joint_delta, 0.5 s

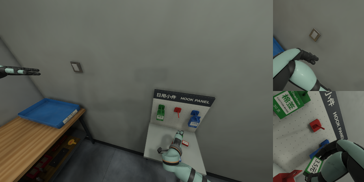R joints 23 25 -61 97 -15 -107 118, 465 -164 155, 57 -39 -72, 72 -19 67, 38, tips 13 14 104, 18 65 105, 3 65 105. L joints -49 69 89 122 128 -73 115, 278 466 625, 67 -70 -26, -63 -72 30, 81, tips 13 10 103, 18 -89 104, 3 -89 105. Torso joints 400. Base. Camera 82 25 751, 80 21 -57, 26 -97 0

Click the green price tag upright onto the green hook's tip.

R669574313530482620293485t502530491i499481495m500487497 L500500499500500500499500 B500500500
